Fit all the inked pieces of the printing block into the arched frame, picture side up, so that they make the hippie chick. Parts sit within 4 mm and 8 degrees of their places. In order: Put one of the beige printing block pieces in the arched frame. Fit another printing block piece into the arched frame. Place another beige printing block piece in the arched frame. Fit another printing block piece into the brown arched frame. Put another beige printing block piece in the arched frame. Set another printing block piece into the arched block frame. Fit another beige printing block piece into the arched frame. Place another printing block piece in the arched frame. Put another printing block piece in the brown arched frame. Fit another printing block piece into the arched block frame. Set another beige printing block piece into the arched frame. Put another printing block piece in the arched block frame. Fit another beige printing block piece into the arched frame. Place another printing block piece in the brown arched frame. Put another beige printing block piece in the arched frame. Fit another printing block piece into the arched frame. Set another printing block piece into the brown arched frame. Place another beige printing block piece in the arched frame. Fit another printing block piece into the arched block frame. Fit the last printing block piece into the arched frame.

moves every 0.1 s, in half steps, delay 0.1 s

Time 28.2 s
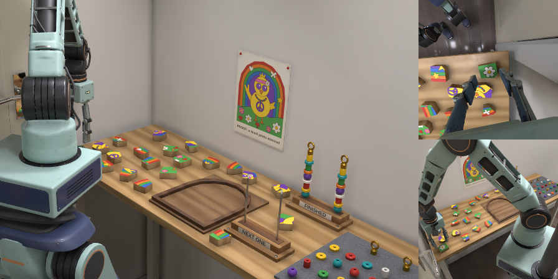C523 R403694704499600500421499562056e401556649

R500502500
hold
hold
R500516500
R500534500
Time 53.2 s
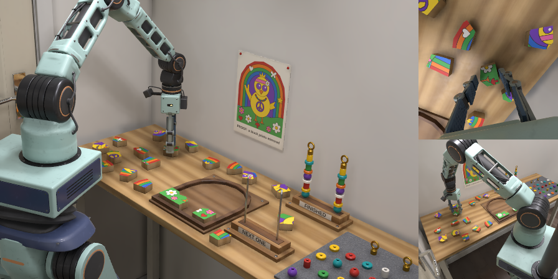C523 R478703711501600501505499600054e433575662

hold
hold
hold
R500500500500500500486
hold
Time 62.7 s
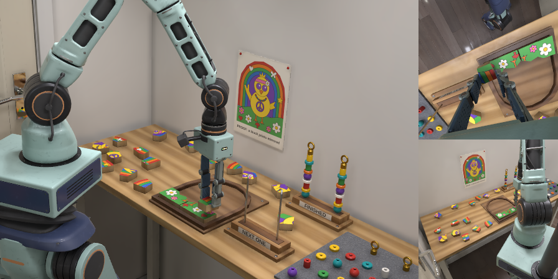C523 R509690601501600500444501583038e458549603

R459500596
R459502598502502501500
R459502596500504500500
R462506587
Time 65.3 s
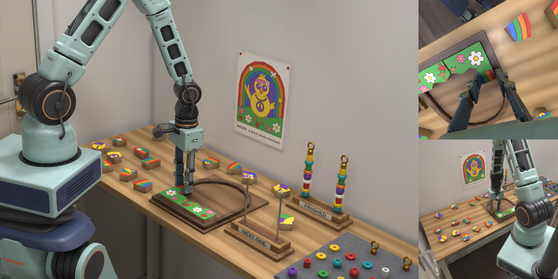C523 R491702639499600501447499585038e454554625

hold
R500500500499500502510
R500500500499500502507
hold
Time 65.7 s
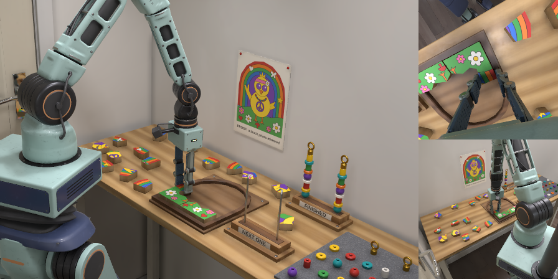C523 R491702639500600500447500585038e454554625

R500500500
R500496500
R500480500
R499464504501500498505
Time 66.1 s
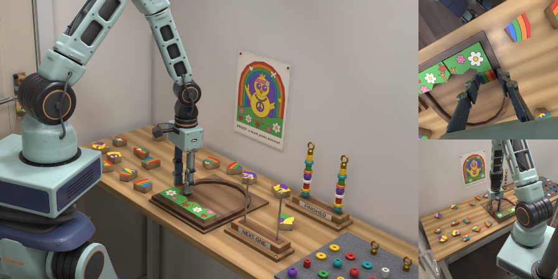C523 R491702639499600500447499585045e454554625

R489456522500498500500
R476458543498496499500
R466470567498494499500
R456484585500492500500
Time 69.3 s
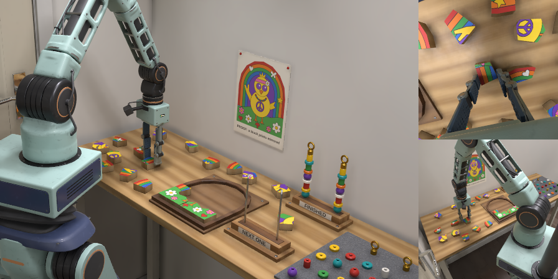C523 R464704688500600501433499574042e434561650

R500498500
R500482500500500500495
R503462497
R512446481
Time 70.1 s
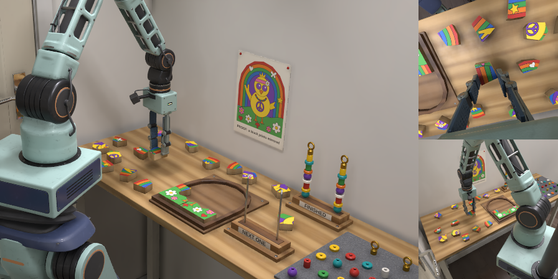C523 R472691677500600501433499574042e434553639

R571496395
R571502395
R573502395
R571500395
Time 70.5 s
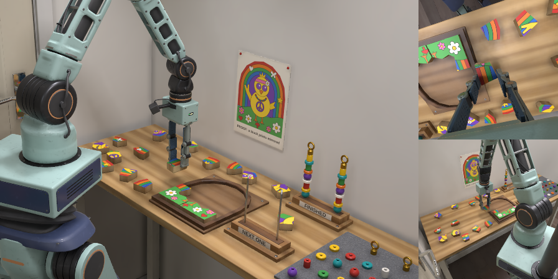C523 R488690654499600501433499574042e443549628

R571498395498498499500
R570500396
R570502396
R563504407
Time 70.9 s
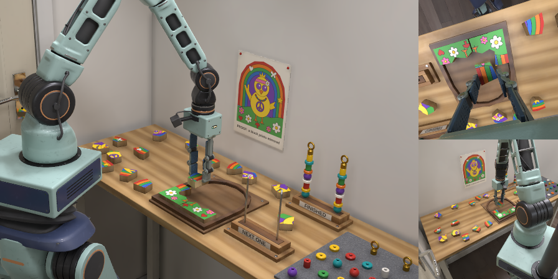C523 R506690629500600501432499574042e455550615

R556508417
R543512438
R531516455
R519516474499500497500
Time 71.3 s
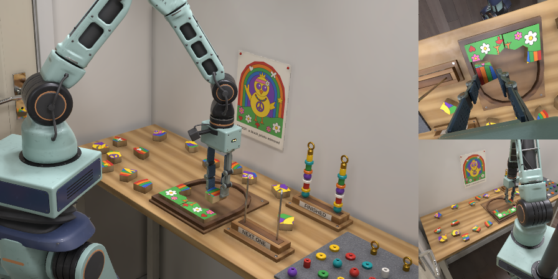C523 R516692615499600501432499574042e461553610

R507516490
R503508497
hold
R500500500
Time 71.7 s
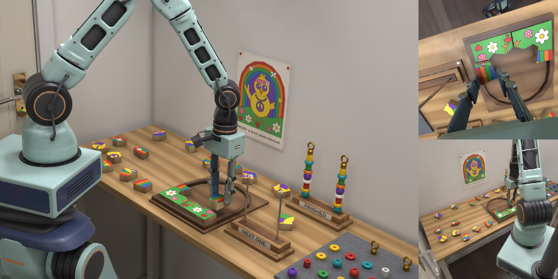C523 R517695612500600500432500574042e464555609

hold
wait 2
R501504503
R501508504
R501514503
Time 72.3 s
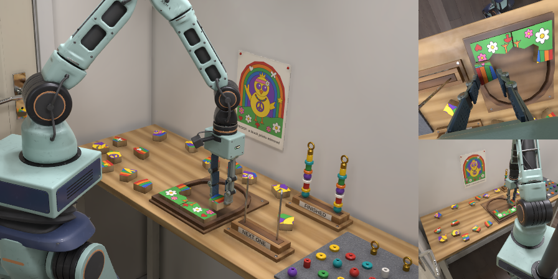C523 R518696613500600500432500574042e465556609

R500518500
R500522500
R500524500
R501520498
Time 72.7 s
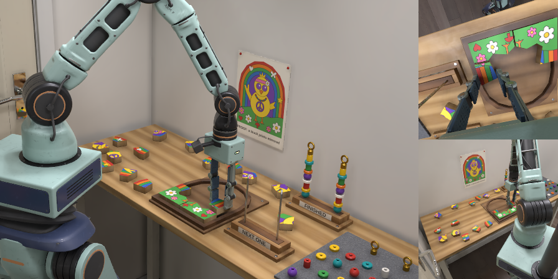C523 R518700613500600500432500574042e467557610

R501514496
hold
R501504498
hold
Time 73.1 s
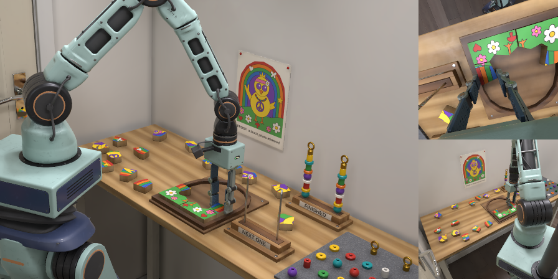C523 R518702612500600501432500574042e469559609

hold
R500500500500498500510
R500500500500498500507
hold
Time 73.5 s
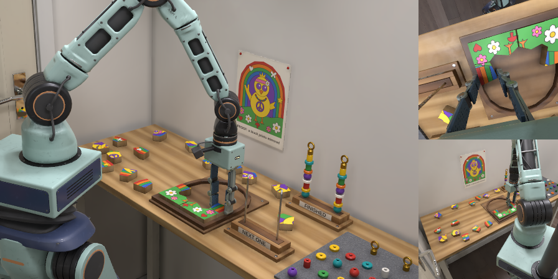C523 R518702612500600501432500573051e469559609

hold
R500498500
R500482500
R495462503500498500506
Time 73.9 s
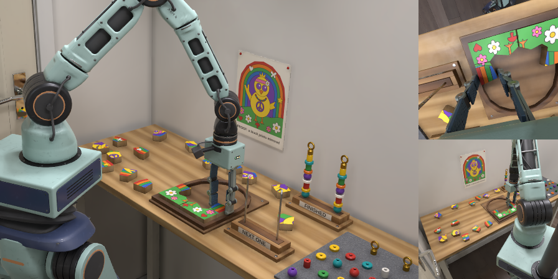C523 R518702612500600501432500573049e469559609

R474454515500482500500
R450456532500460500500
R423470551499438502500
R404484564499422502500
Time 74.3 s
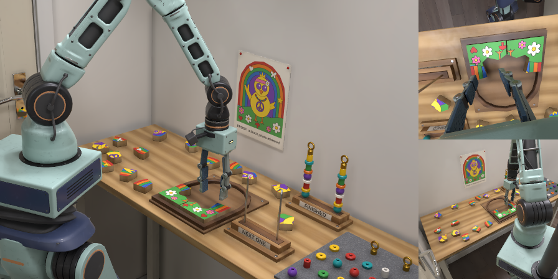C523 R510693617501600501418500557055e461552608

R395494567500416500500
R394498569500416500500
R394500571500414500500
R396502570499414502500
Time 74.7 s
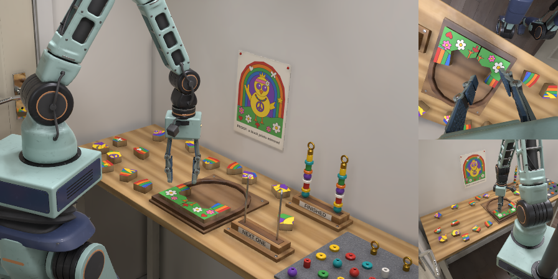C523 R484691634501600500401501489055e447545611

R407504561499416502500
R418506554501416503500
R436508545501426503500
R454512534501440503500
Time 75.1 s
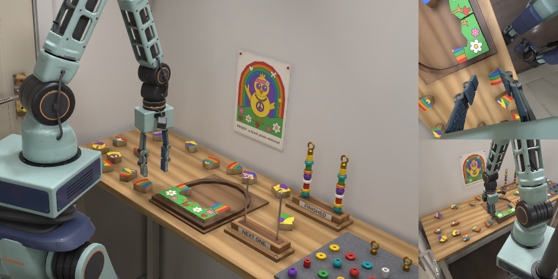C523 R467692644501600500421500438055e442544614

R472514521502458501500
R486514510502472501500
R495508503
R500502500500498500500
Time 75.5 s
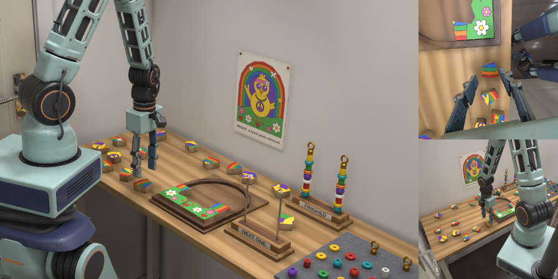C523 R462695648500600501442501418055e443545617

hold
hold
R498516499499500502500
R496532499
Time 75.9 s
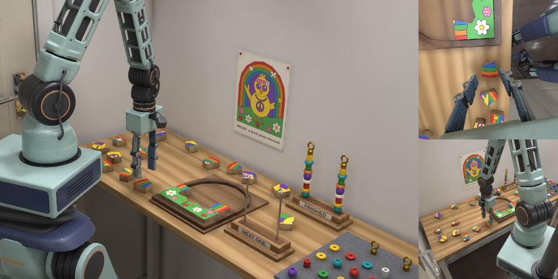C523 R462696648500600500443500418055e444546618

R496538499
R498532499
R500524500
R500516500
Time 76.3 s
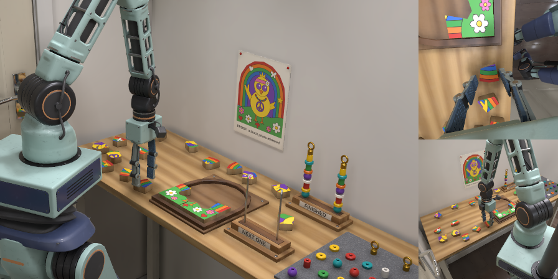C523 R461703648500600500443500418055e448550624

R500508500
hold
hold
R500500500500500500488
hold
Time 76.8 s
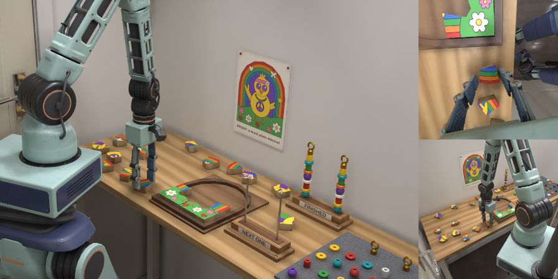C523 R461704648500600500442500418055e448551625

hold
hold
R500496500
R500480500500500500495
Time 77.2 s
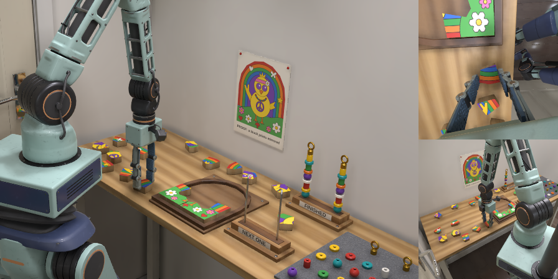C523 R461704648500600500442500418047e449551625

R503462499
R513452500500504500500
R529450501500508500500
R555458505500512500500
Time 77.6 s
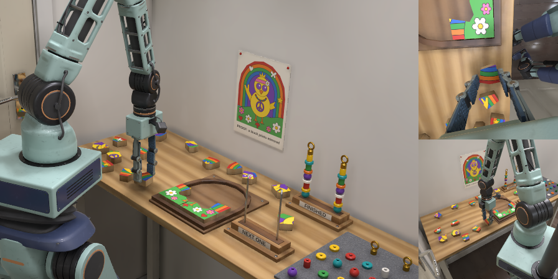C523 R463697648500600500441500419047e445546618

R578470506500516500500
R593482504500518500500e527510494
R595492505500518500500
R595500505501518498500
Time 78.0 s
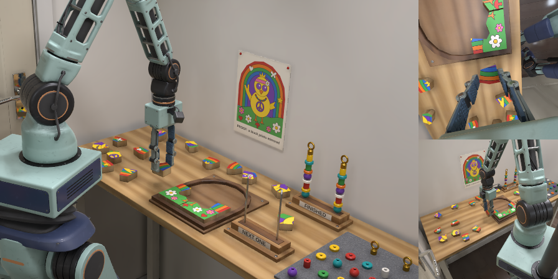C523 R478690649500600500433500426047e448546613

R593504504501516498500
R583506503501516498500
R572510504501516498500
R556514503501516498500
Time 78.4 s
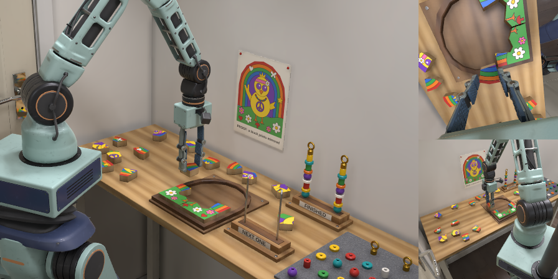C523 R500691650499600500423500436047e459553614

R539516504501512498500
R520516502501508498500
R508512501
R504506501500502500500
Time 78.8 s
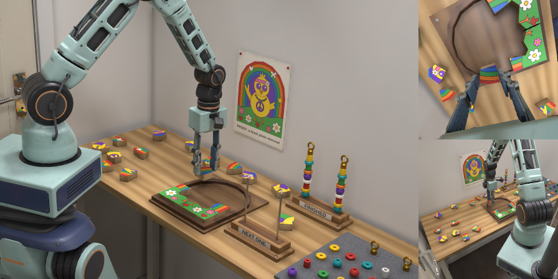C523 R507694651500600501418500442047e463556616

R502502501500502500500
hold
R498500499
hold
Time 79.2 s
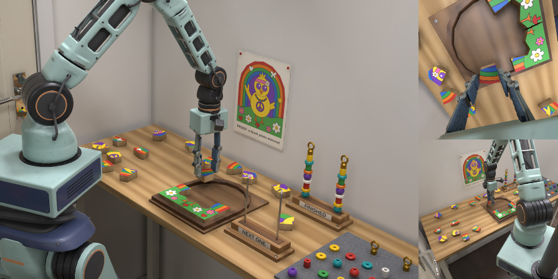C523 R507695651500600501417500444047e463557616

hold
R498502499
R498506499
R498514499
R500518500
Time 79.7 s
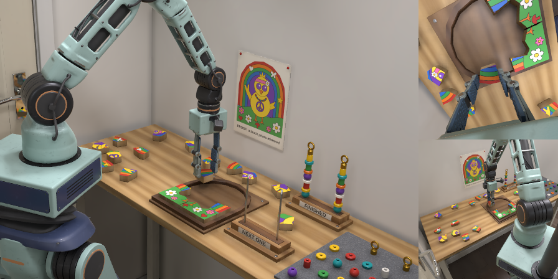C523 R507696651500600501418500443047e464557617

R500522500
R499524502
R499520504
R499514504
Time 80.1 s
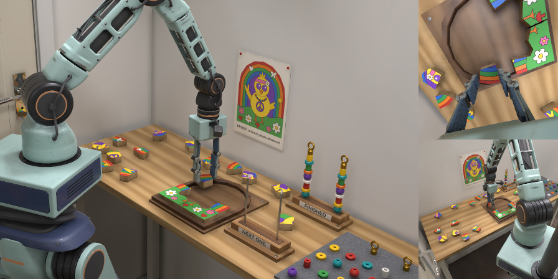C523 R507701651500600501418500443047e466560618

R499506502
hold
hold
R499502502500500500510
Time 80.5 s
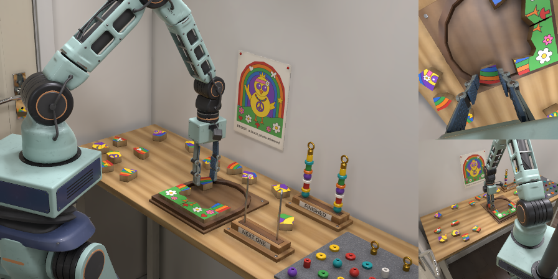C523 R507702651500600501417500443047e467561619

R499502502500500500507
hold
hold
R501488498
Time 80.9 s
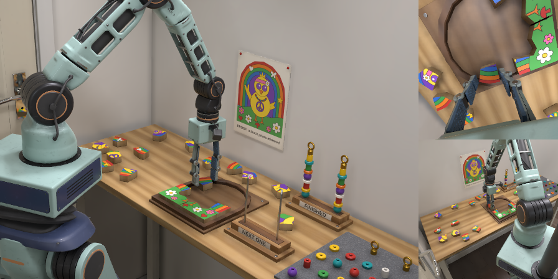C523 R507702652500600501417500443054e467561619

R501470498
R491458510500498500488
R475458528500496500500
R455466549500494500500
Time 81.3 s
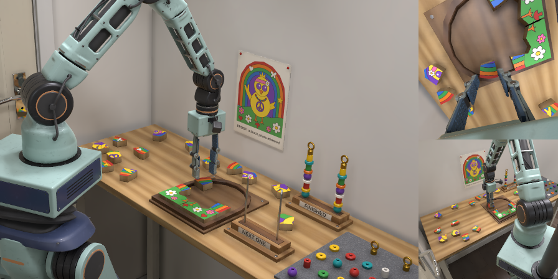C523 R505696653500600501418501443043e464558618

R438478564500492500500
R426490575497490501500
R422496580499490502500
R425500579500490500500
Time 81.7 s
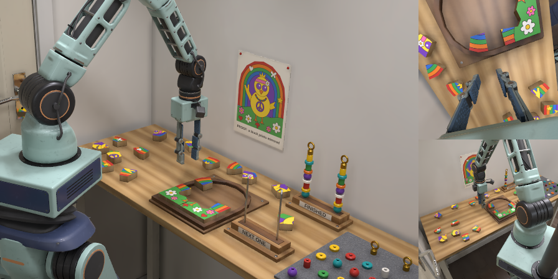C523 R489692670500600500422500437042e454554625

R425500577500490500500
R425500579500490500500
R425500577502490501500
R423500578502490501500
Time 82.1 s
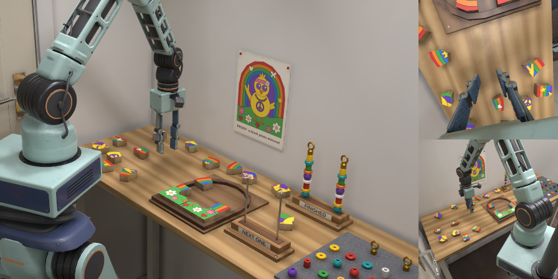C523 R472691686500600500427500431042e447555634

R425500579500490500500
R425500579500488500500
R425500579502488501500
R423500576502490501500
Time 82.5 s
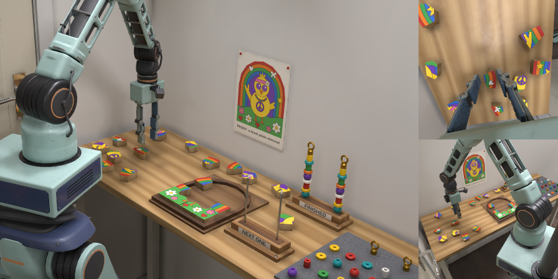C523 R455691703500600500434500425042e440559644

R425500579502490501500
R428502574500490500500
R437506566500490500500
R447508555502490501500
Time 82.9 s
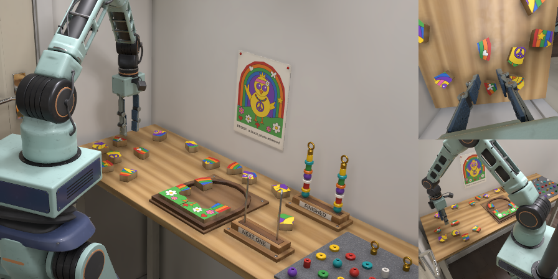C523 R439692719500600500439500420042e434564653

R462510540502492501500
R475510526502494501500
R485512514502496501500
R494510506
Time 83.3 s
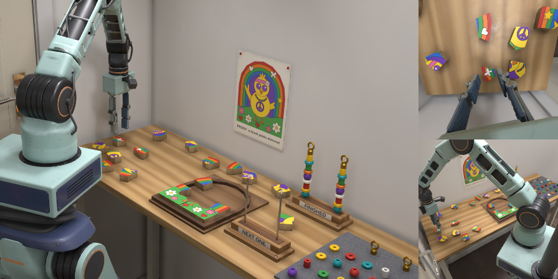C523 R433694726500600500443500418042e431568658

hold
hold
hold
R498516499
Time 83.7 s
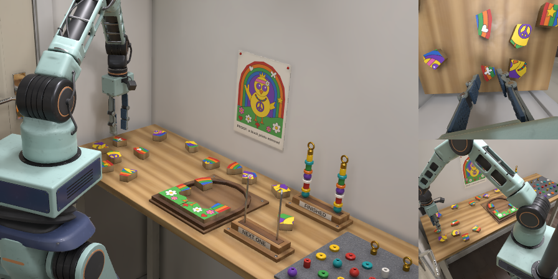C523 R433695726500600501443501418042e431569658

R499532497
R499540497
R498534499
R499524502500500500500
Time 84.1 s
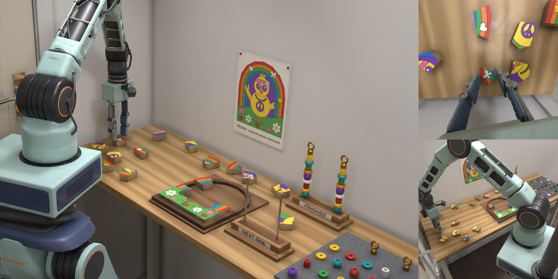C523 R433701725500600501443500418042e432571660

R500516500
R500508500
hold
hold
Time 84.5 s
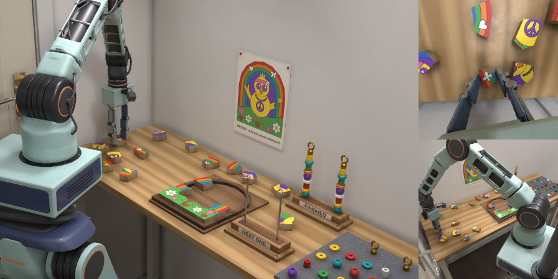C523 R433704726500600501443500418042e432574662

R500500500500500500487
hold
hold
hold
R500496500
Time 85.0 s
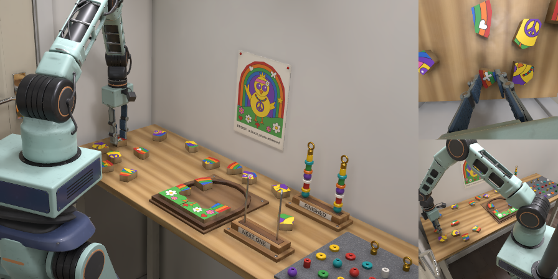C523 R433704726500600501443500418034e432574662

R500480500
R503462497
R512448487499498502500
R527446475499496502500
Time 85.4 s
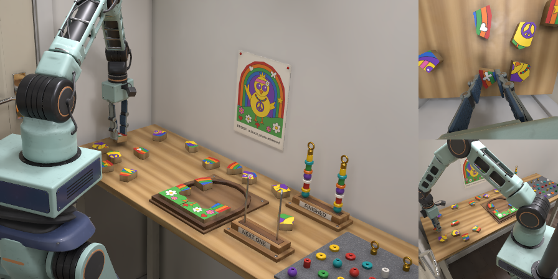C523 R433699725500600501443500418034e432571660

R552456456500494500500
R568472438498492499500
R577484430497490501500
R579494429500490500500
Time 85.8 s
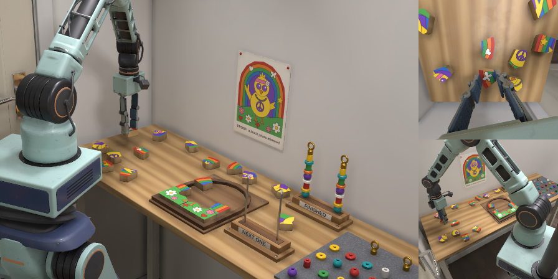C523 R445690714499600501448500415034e437563650

R580500427500492500500
R580500427498492499500
R582500427498490499500
R579500429498490499500
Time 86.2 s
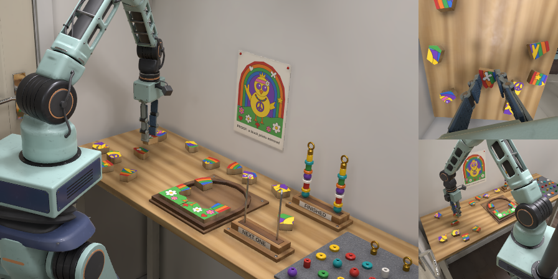C523 R465690697499600501455500411034e447557637

R579500429500492500500
R579500429500492500500
R582500427498492499500
R580500427499492497500
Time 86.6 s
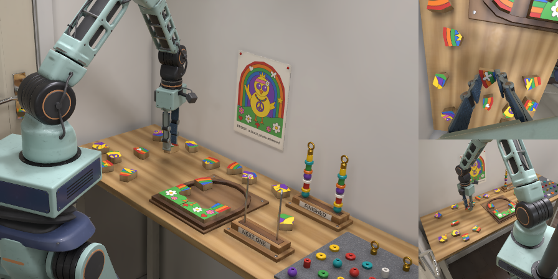C523 R483690681499600500461500408034e455556627

R580500427501490498500
R582500427500490500500
R581500429498492499500
R579502430499492497500
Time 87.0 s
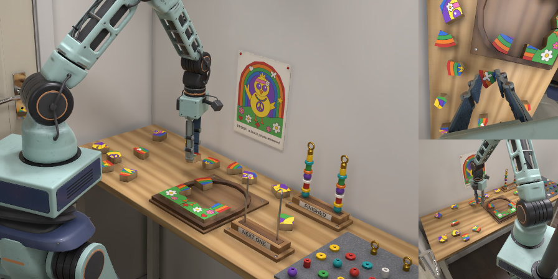C523 R501690665499600500467500405034e463557617

R570506436501492498500
R561510446500492500500
R549514457500492500500
R535516469498492499500
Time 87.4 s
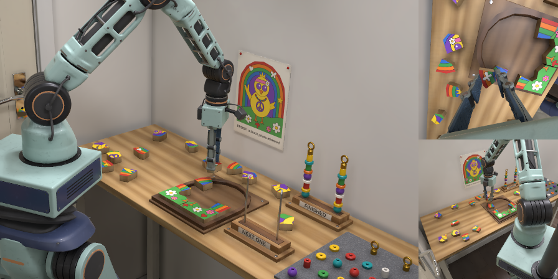C523 R514692654500600501473501404034e468559611

R520516483
R508514494501498498500
hold
hold
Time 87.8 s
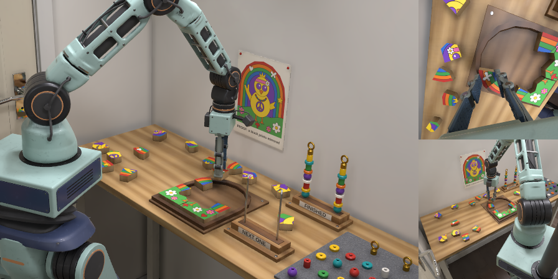C523 R517695651500600501476501403034e472562609

R500500500
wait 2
R498502499
R499508497
R499514497
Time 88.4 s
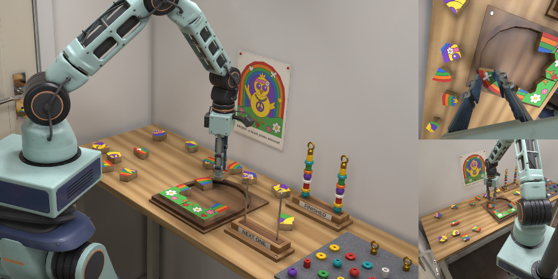C523 R517695651500600501476501403034e472562609

R500518500
R500522500
R499524502
R499520504500498500500
